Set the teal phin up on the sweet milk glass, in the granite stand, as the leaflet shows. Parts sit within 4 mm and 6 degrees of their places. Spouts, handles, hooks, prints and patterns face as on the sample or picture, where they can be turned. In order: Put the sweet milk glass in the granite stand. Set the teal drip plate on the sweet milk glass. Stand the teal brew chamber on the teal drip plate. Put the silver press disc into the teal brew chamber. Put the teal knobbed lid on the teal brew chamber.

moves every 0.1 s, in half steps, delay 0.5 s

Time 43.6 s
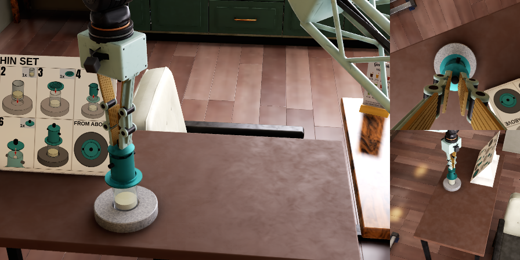C531 R457681546500600500418500558014e530555463

hold
R500500500500500500515
hold
hold
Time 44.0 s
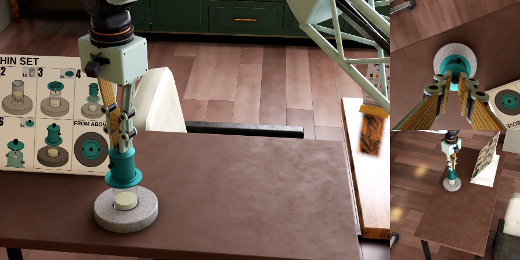C531 R457683546500600500418500558014e529556463

hold
hold
hold
hold
hold
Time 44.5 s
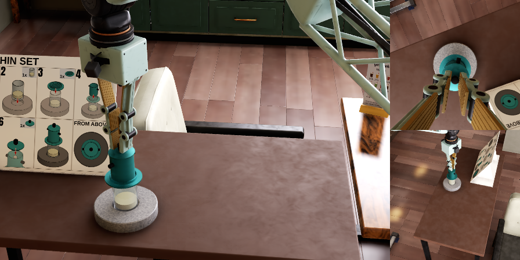C531 R457683546500600500418500558021e529556463

R500486500
R501468498500500500540
R505442493500500500540
R513428485500500500540
R530426465500500500540
R546432449500500500540
R550448442498500499540
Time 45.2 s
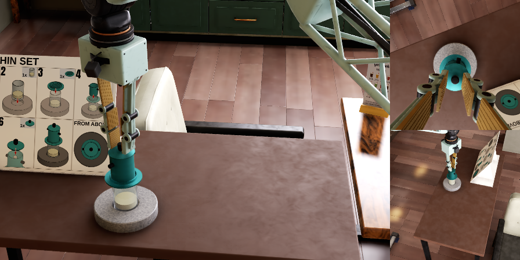C531 R457683546500600500418500558030e530555463

R548464446497500498540
R536482459497500498540
R525490471497500498540
R512496486
